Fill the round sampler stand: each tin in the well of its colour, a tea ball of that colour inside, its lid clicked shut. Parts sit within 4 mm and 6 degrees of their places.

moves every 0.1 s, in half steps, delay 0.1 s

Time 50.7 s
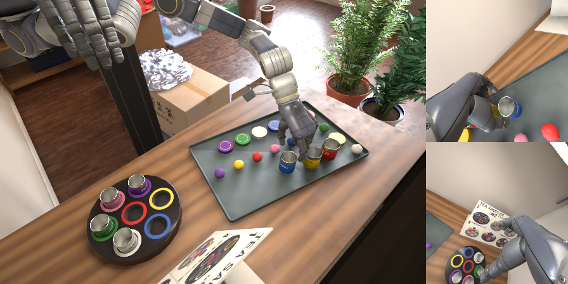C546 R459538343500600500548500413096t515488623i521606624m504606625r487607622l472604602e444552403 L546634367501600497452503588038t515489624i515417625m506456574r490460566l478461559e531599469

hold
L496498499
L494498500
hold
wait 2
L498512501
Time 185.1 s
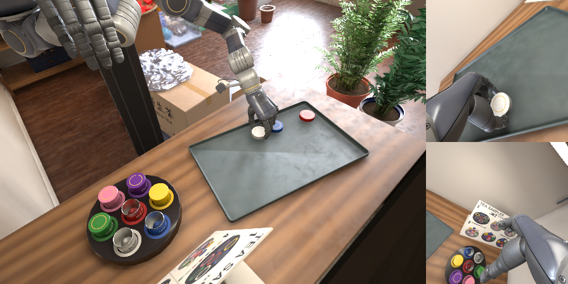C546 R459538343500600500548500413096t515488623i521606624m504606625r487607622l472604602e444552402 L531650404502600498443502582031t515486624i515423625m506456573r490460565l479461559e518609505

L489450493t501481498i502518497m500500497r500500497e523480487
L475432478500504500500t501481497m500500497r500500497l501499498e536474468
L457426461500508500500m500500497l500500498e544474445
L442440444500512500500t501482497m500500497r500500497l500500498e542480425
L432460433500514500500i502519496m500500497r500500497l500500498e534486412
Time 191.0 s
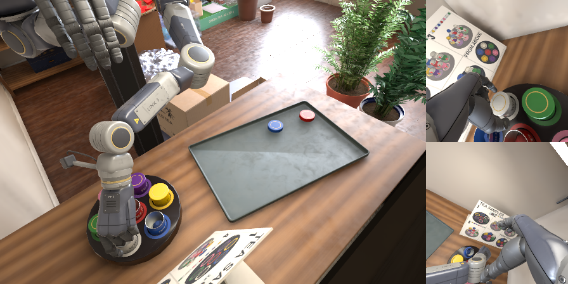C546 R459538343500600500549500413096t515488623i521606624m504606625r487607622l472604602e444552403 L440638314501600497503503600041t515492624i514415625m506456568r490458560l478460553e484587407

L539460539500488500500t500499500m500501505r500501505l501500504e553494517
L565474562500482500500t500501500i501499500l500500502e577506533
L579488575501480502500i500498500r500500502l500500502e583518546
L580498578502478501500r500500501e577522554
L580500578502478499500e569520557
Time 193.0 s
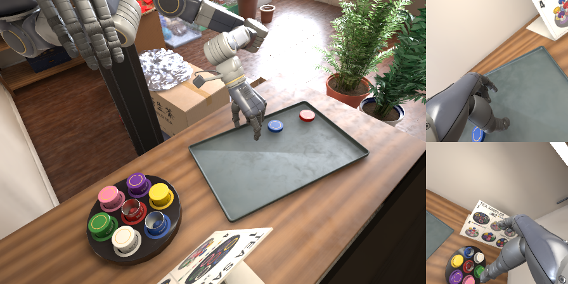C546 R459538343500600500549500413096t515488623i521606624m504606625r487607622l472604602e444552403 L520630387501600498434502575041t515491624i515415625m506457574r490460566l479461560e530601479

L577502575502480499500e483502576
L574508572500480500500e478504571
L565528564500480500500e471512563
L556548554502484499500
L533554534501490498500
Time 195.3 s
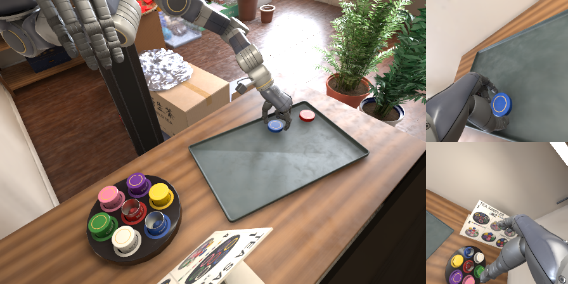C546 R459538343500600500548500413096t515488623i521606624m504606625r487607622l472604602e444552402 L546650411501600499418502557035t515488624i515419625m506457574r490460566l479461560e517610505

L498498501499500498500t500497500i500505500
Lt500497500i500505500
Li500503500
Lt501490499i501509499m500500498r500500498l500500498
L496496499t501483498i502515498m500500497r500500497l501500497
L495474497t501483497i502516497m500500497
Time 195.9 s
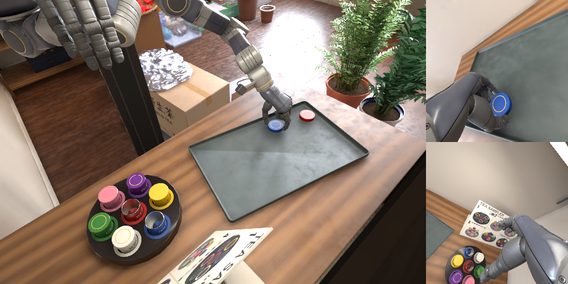C546 R459538343500600500548500413096t515488623i521606624m504606625r487607622l472604602e444552402 L546650411502600499418502557031t515485624i515423625m506457573r490460565l478461559e517610505

L490450495500502500500t501481497i502518497m500500497r500500497l501499497
L475434480500506500500m500500497r500500497
L459428462500510500500t501482497m500500497l501500498e542470458
L444440446500514500500m500500497r500500497l500500498e544472443
L435458436500516500500e538482430
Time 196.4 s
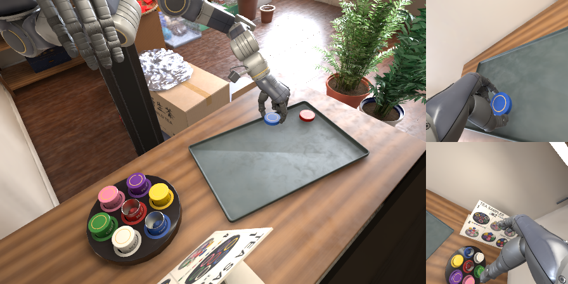C546 R459538344500600500548500413096t515488623i521606624m504606625r487607622l472604602e444552402 L539635405502600499421503562029t515484624i515423625m506457568r490460561l479460555e523606500

L429476429500518500500m500500497r500499497l500500498e529490422
L426488428500520500500e520492419
L424494429500520500500m500500497l500499498e513494419
L424496429498518501500e506494417
L424498429498518501500m500499498r499499499e503492418
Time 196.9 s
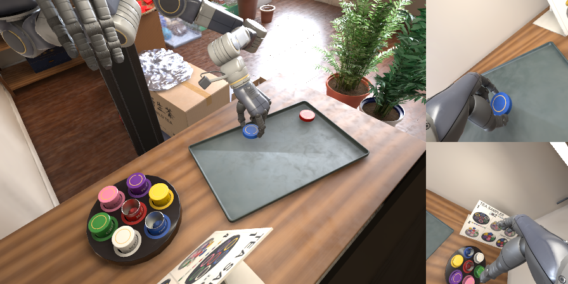C546 R459538343500600500548500413096t515488623i521606624m504606625r487607622l472604602e444552403 L519631385502600499434502575029t515484624i515423625m506457565r490459557l479460552e530602479

L424500427500520500500
L426500426500520500500
L426498428498518501500m500499499r500499499l500499499
L424498429498518499500e480486420
L424498429498520499500e478480419
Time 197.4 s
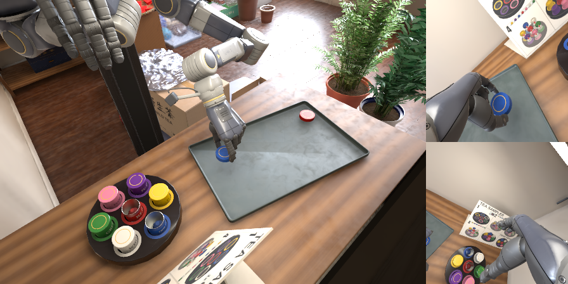C546 R459538343499600500548500413096t515488623i521606624m504606625r487607622l472604602e444552403 L499631365501600498448502585030t515484624i515423625m506455563r490458556l478459551e527600455

L424498429500520500500e473482423
L424498429500520500500e465484425
L426498428498518501500e460484429
L426498428498518501500e455484432
L426498428498520501500e451482435
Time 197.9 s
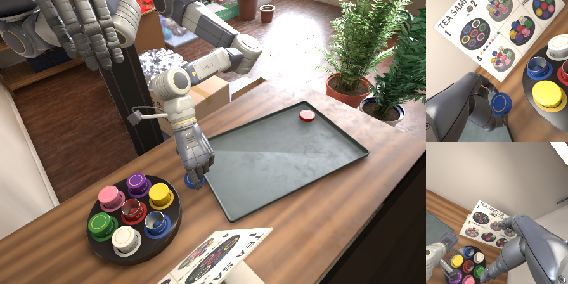C546 R459538343500600500548500413096t515488623i521606624m504606625r487607622l472604602e444552403 L478631345501600498465502594030t515484624i515423625m506455562r490458556l478458551e518595433

L426500428498520501500e448480438
L429502429498518501500e443482442
L433506437498516501500e441484449
L448510451498514499500
L467512468498510499500
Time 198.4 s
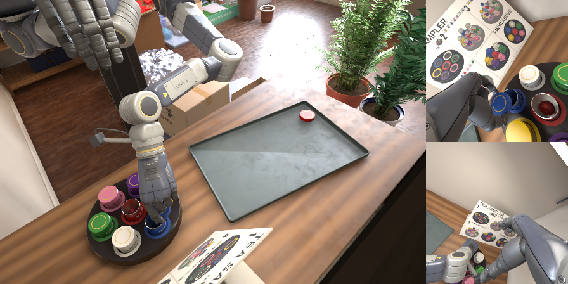C546 R459538343500600500548500413096t515488623i521606624m504606625r487607622l472604602e444552403 L458632326500600498481502598030t515484624i515423625m506455562r490458556l478458551e503590417

L485508486498504501500
hold
hold
hold
hold
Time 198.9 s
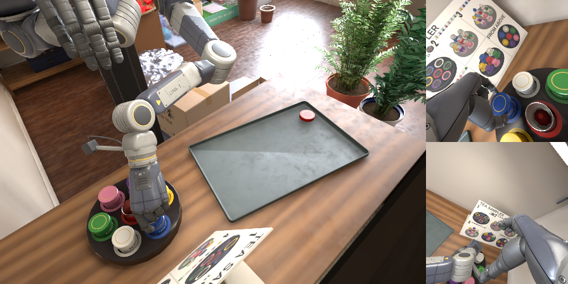C546 R459538343500600500549500413096t515488623i521606624m504606625r487607622l472604602e444552403 L456634323500600498484502599030t515484624i515423625m506455562r490458556l478458551e498589414

hold
L501500502
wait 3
L499502502t503473494i503527493m500500501r500499500l500500501
L499506504t504465490i504535489
L500508506t504464490
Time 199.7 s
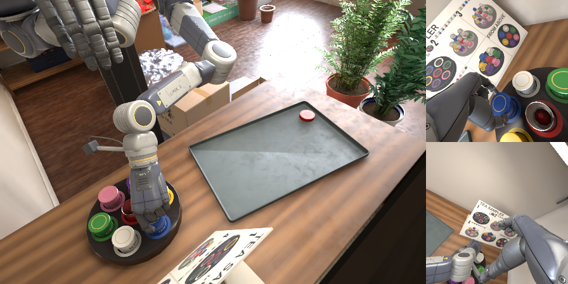C546 R459538343500600500548500413096t515488623i521606624m504606625r487607622l472604602e444552403 L456635323500600498484502599030t515484624i515424625m506455563r490457556l478458551e498590414

L500508506i505536488l501500500
L501508504t503464489
L501508502
L499510502
L498510501
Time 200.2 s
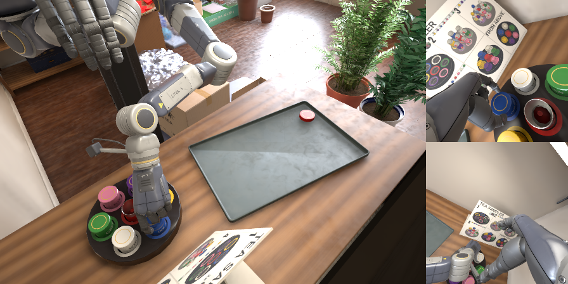C546 R459538343500600500549500413096t515488623i521606624m504606625r487607622l472604602e444552403 L456637323500600498484502599028t513483624i523424626m506455563r490457556l478458551e499591415

L498508501t509465490i497537487m500500499
L497510503
L497514503t512465489i492537486
L492516502t518464489i483535485
L493516504t521465489
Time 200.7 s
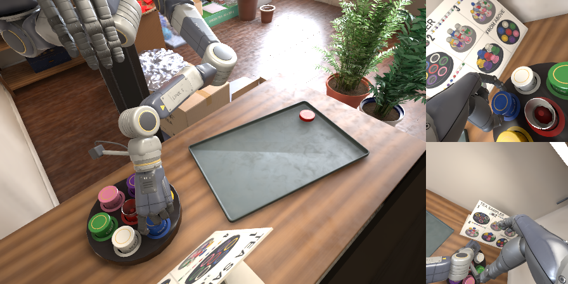C546 R459538344500600500549500413096t515488623i521606624m504606625r487607622l472604602e444552403 L457639323500600497484503599025t507481623i534428625m506455562r490457556l478458551e499592415

L497514503t522464489i492538485
Lt514462488i503534489
Lt505463489i505532490
Lt499463489
L493506504
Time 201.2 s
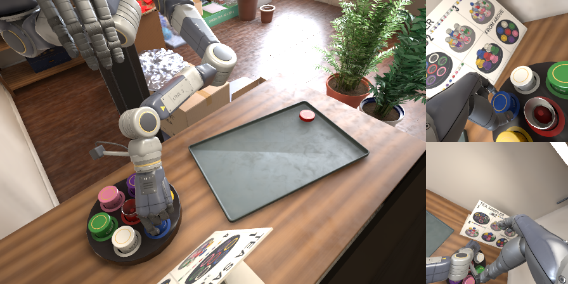C546 R459538344499600500549500413096t515488623i521606624m504606625r487607622l472604602e444552403 L457639323500600497485503599029t527484624i514425625m506455562r490457556l478458551e499592415

L493496504502500501500t496464489
L493492504503500503500t496464489i506534489
L493492504502500506500
L495496504t498481497i503518497
L495502506t502500500i500501500
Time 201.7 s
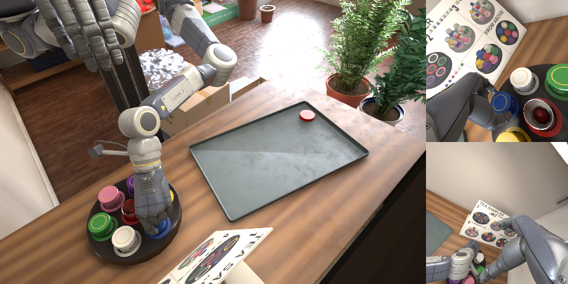C546 R459538343500600500548500413096t515488623i521606624m504606625r487607622l472604602e444552403 L456638323498600498485502599029t524483624i514424625m506455562r490457556l478458551e499592415

L495504506t502502500i500499500
Lt502503500i500498500
Lt501504500i500498500
Lt498508500i501494500m500501503r500501502l500501501
Lt493506500i501493500m500501506r500500504l500500503
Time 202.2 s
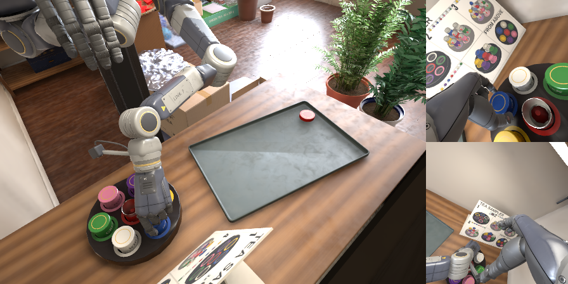C546 R459538343500600500549500413096t515488623i521606624m504606625r487607622l472604602e444552403 L456639323498600498485501599034t526487625i513420625m506455562r490457556l478458551e499593415

L499494502498500494500t492503500i501496500r500501504l500501504
L501480504t493499500i501500500m500500506r500503504l501503504e505484494
L507462508499498496500t496499500i501502500m500500506r500503504l501502504
L528456525499492498500t497499500r500501505l500501504
L554466548500488500500m500500503
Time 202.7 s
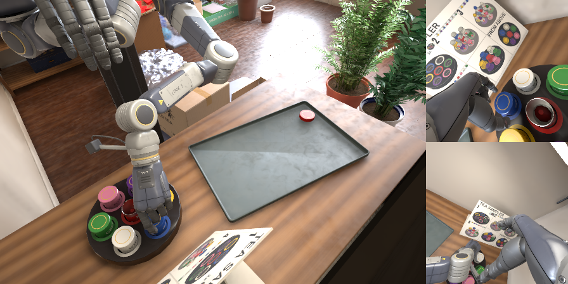C546 R459538343500600500548500413096t515488623i521606624m504606625r487607622l472604602e444552403 L457634325501600497483503599039t517490625i515416625m506456572r490460563l479461557e500590415

L574480566500484500500t499501500i500499500m500500502r500500502l500500502e561510551
L580492572500482500500r500500501e561514559
L580498572502482499500e557516564
L581500570502482499500i500499500e551516566
L579498570502482499500e546518570
